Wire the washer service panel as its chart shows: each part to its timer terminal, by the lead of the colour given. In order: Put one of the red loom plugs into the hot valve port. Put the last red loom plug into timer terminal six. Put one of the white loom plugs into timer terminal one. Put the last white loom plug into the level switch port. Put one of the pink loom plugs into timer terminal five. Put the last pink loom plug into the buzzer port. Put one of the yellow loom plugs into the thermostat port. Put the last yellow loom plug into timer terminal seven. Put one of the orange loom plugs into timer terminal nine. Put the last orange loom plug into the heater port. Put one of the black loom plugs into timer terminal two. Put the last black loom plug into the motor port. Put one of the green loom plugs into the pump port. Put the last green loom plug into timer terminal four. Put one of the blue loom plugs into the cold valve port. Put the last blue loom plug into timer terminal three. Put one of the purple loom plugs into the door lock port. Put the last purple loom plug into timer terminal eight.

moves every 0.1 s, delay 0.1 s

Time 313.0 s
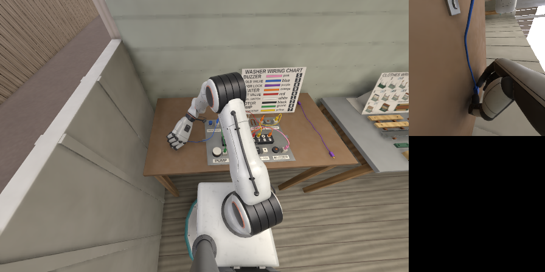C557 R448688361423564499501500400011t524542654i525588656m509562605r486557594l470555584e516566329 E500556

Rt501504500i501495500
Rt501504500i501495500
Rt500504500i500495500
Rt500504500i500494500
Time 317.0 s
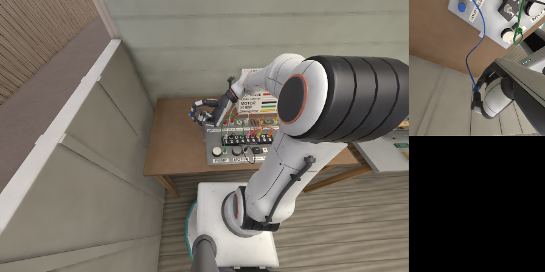C557 R486621360400504492506596473000t522552654i526581657m509564589r485561579l469559572e542531281 E500556

R525479501526491503500
R527482500526491502500
R529485501525491502500
R532488501525491501500
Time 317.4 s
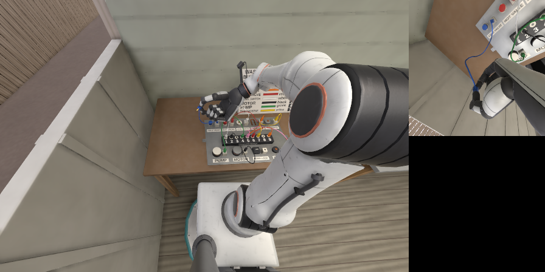C557 R496612360402505479502599513000t525551654i526581657m509564589r485561579l469559572e542529274 E500556

R534490500526490499500
R535493499525490498500
R535496500525490498500
R535497500525489496500
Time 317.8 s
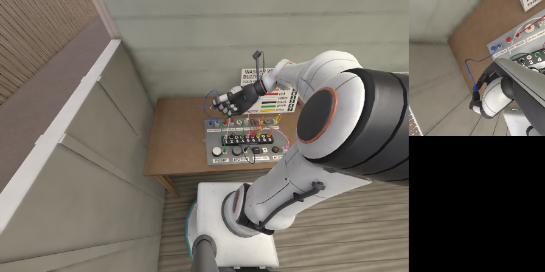C557 R511608360407516468498587550000t525551654i526580657m509564589r485561579l469559572e543529270 E500556

R535497500524489495500
R535496499524489494500
R535496498524489493500
R535497498523488492500
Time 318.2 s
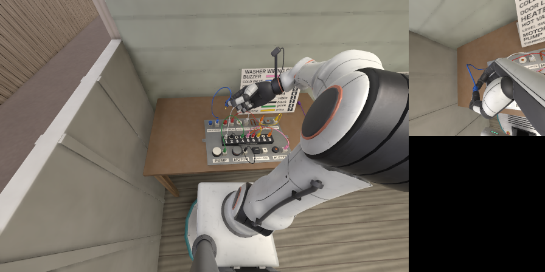C557 R528608360415536463493562578000t526551654i526580657m509564589r485561579l469559572e544529269 E500556

R535498499522488491500
R536503499522487491500
R536510498521486491500
R530525498518483493500
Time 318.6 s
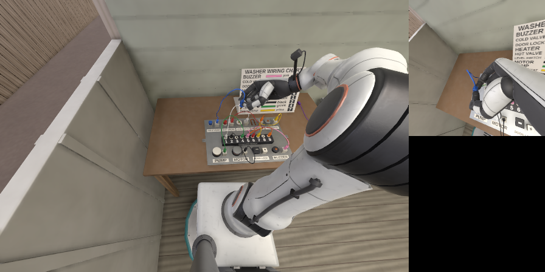C557 R544609360428560465483533593000t526551654i526580657m509564589r485561579l469559572e546529269 E500556

R521539499516479495500
R509548501514477498500
R502553501512476499500
R498557501510478501500
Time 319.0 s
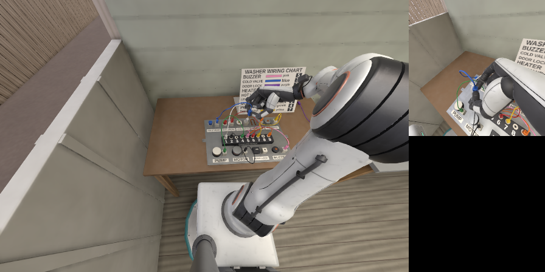C557 R555625360444574463457511589000t526551654i526580657m509564589r485561579l469559572e554532280 E500556

R498559500509482502500
R500559500505491502500
R500558500500500502500
R500554500499503501500
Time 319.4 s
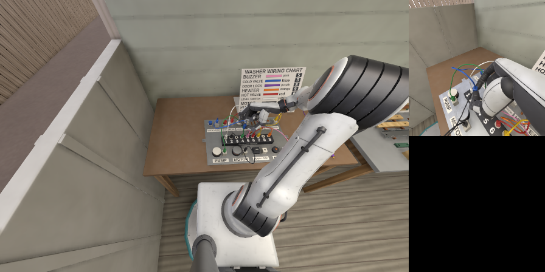C557 R555651360452577458434500575000t526551654i526580657m509564589r485561579l469559572e565540297 E500556

R498544502t503528485i506473482
R493528507502500498500
R488514512503497497500
R491504509
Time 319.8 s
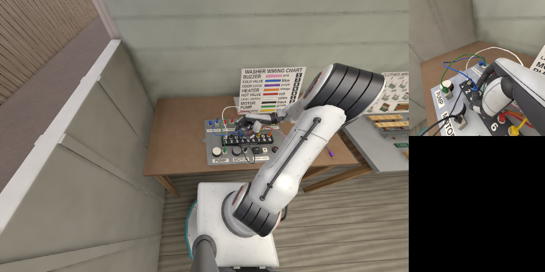C557 R554670361450575458436500577000t525551655i526580657m509564589r485561579l469559572e571549308 E500556

hold
R500498499501501499500
Rt502524487i505476485m500500499r500501499l500500499
R500499499t502520490i504479488m500501497r500502497l500501498
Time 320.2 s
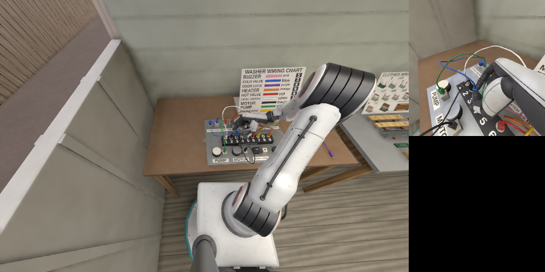C557 R551673364453578458434500575000t525551655i526581657m509564589r485561579l469559572e570549309 E500556

Rt501516492i503483491
Rt502513494i502486492m500500499r500501499
R499500499m500500501r500500501l501500501
hold
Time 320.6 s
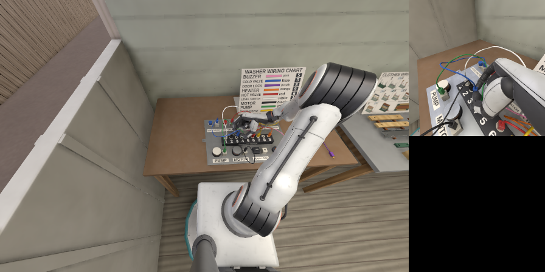C557 R551672364453578458434500575000t524551655i526581658m509565586r485562577l468560570e570549309 E500556

hold
Rm500499502l501499501
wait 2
R500504500502500503500
R500507501504500505500
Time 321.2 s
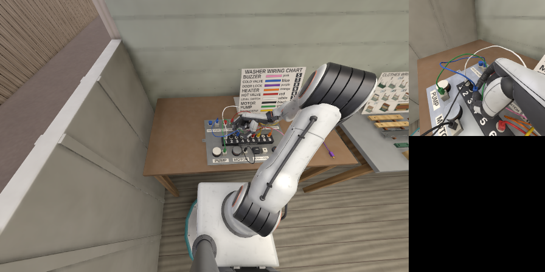C557 R551673364453578458434500575000t524551655i526581658m509564589r486562579l469560572e570549309 E500556

R500507501t502515493i503484491
R499505500t503518491i504482489
R499505499t502515493i503484491
R500505499t502518491i503482489
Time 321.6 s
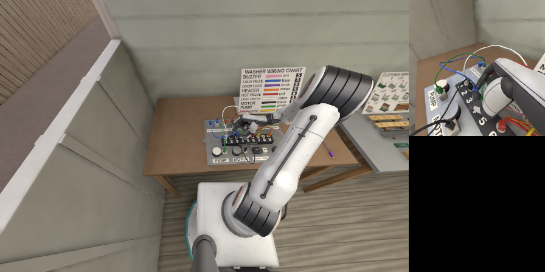C557 R551676364450577461434495575000t524551655i526580658m509564589r486562579l469560572e572552311 E500556

R500503500t502520490i503479488
Rt503523488i505477486
Rt503526486i505475484
Rt504528484i506473481
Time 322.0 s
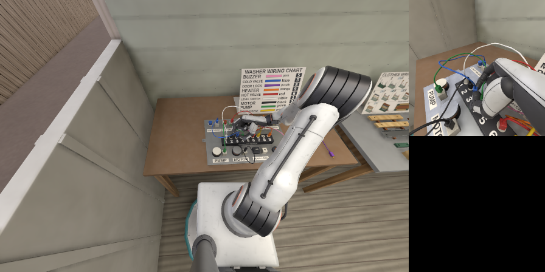C557 R551677364450577461434495575000t525551655i526580658m509564589r486562579l469560572e572552312 E500556

hold
R500502500i506472482
R500505499
R500508499
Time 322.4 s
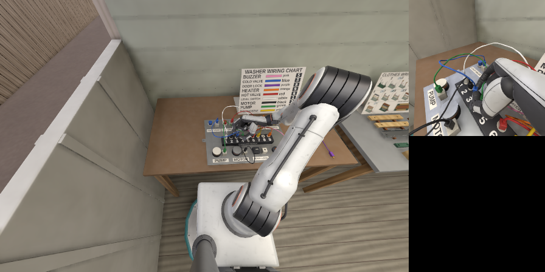C557 R551677364450577461434495575000t525551655i526580657m509564589r486562579l469560572e572552312 E500556

R500509498
R500511497
R500509497
R500509497500499500500
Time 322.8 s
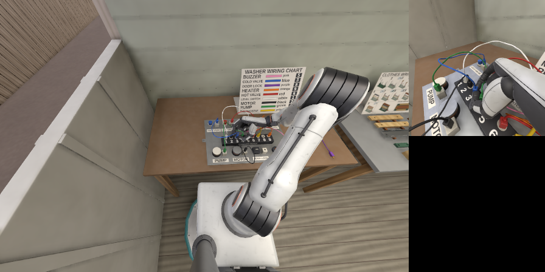C557 R551679365449577461434494575000t526551654i526580657m509564589r486562579l469560572e573554313 E500556

hold
hold
R500504498
R500500499
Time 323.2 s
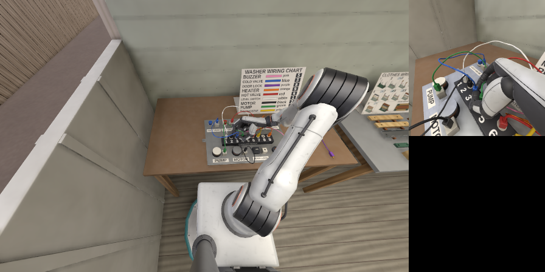C557 R551679365449577462434494575000t527551654i526581657m509564589r486562579l469560572e574554313 E500556

R500498499
hold
hold
hold
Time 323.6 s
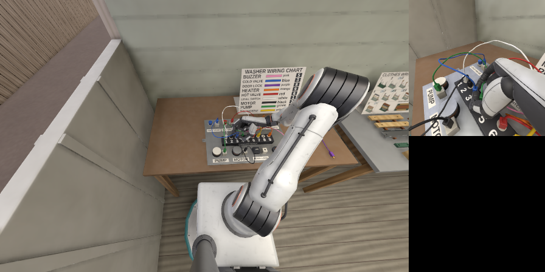C557 R551679364449577461434494575000t526551655i526580658m509564589r486562579l469560572e573554313 E500556

Ri506473482r500499500
Rt501518490i504482488m500499504r500499502l501499502
Rt499501497i500501495m500499508r500497509l501497507
Rt498487500i498514499m499499515r500499509l501497511
Rt498484501i498516500m499500514r500497510
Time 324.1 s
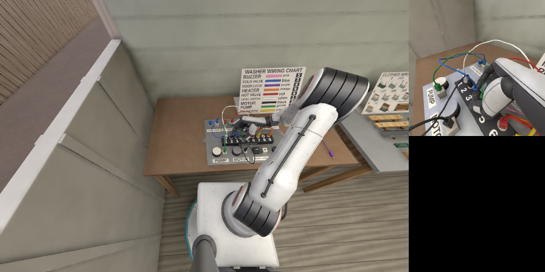C557 R551679364449577461434494575000t525551654i526583655m509562595r486559585l469557577e573554313 E500556

Rt499484502i498515501m499501511r500498506l501499506
Rt500494500i499510500m500501506r500499504l501500502
Rt500500499i499507500r500500502
hold
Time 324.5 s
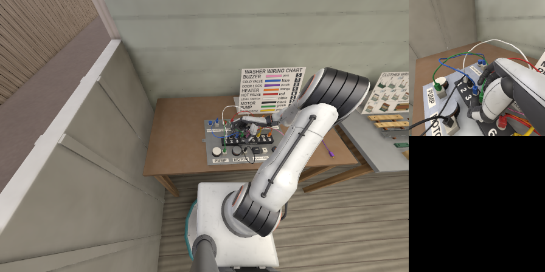C557 R551679364449577461434494575025t524535655i524599656m509562608r486557593l470556584e573554313 E500556

Rt500502500m500501500
Ri499500500m500500499
Ri500499500
Ri500498501m500500499
Ri500498501
Ri500498501m500501499
Ri500498500
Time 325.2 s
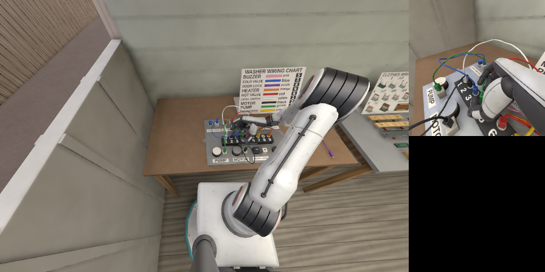C557 R551679364449577461434494575022t524537655i524598657m509562606r486557594l470556584e573554313 E500556

R499498500i500498500
R501490501m499500500
R503479502
R507468505
R511460508
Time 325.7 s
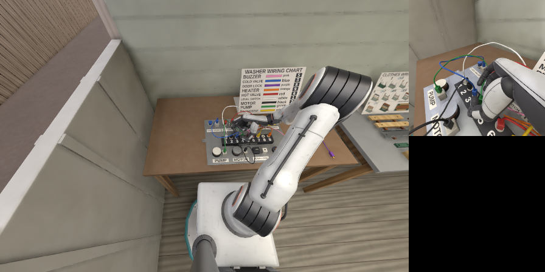C557 R552674365449577461434494575021t524537655i524596657m508562606r486557594l470556584e572552311 E500556

R515452510502500499500i500500499
R518446512506501496500m501500500
R519442511512502492500
R517441510517503488500
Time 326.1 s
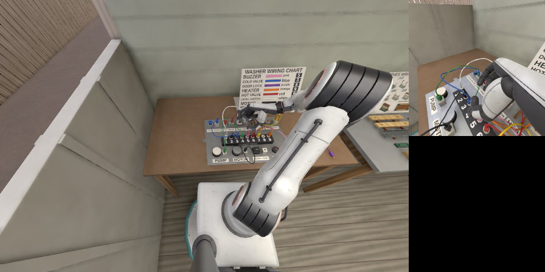C557 R558654370451580466434493575021t524537655i524596656m508562606r486557594l470556584e568544302 E500556

R513440507520503486500
R510442505520502486500
R505449501517501488500
R501457499513501491500
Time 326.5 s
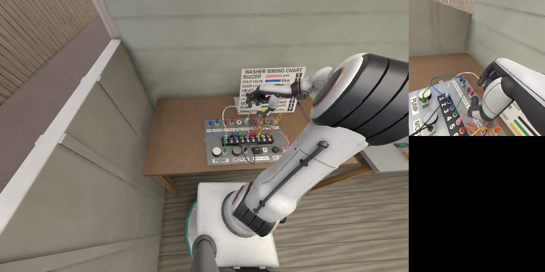C557 R566629376468595493435484575021t524537655i524596656m509562606r486557594l470556584e556533283 E500556

R499473498508500494500
R499488499504500497500
R499497500
hold
